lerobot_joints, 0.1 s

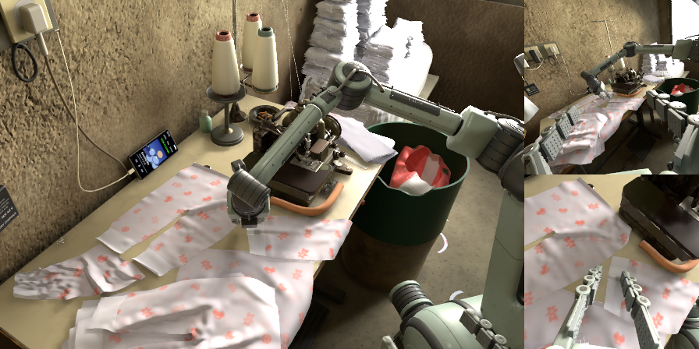R joints 108 34 -116 80 -92 103 141, 608 -319 810, -10 -52 -85, -98 18 1, 36. L joints 31 42 2 116 -58 74 -39, 468 128 1018, 11 -99 -7, -99 -10 -6, 116. Torso joints 237. Camera 752 368 1536, -19 -74 -65, -97 24 1
{"right_j1.pos": 108.4, "right_j2.pos": 33.6, "right_j3.pos": -116.0, "right_j4.pos": 79.6, "right_j5.pos": -91.7, "right_j6.pos": 103.3, "right_j7.pos": 140.6, "right_grip.pos": 31, "left_j1.pos": 30.7, "left_j2.pos": 42.1, "left_j3.pos": 2.3, "left_j4.pos": 116.3, "left_j5.pos": -57.9, "left_j6.pos": 73.9, "left_j7.pos": -38.7, "left_grip.pos": 100, "t1.pos": 237.1}

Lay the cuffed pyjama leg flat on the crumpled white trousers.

{"right_j1.pos": 106.5, "right_j2.pos": 33.3, "right_j3.pos": -116.3, "right_j4.pos": 79.2, "right_j5.pos": -92.6, "right_j6.pos": 101.7, "right_j7.pos": 141.3, "right_grip.pos": 31, "left_j1.pos": 30.7, "left_j2.pos": 42.1, "left_j3.pos": 2.3, "left_j4.pos": 116.3, "left_j5.pos": -57.9, "left_j6.pos": 73.9, "left_j7.pos": -38.8, "left_grip.pos": 100, "t1.pos": 237.1}
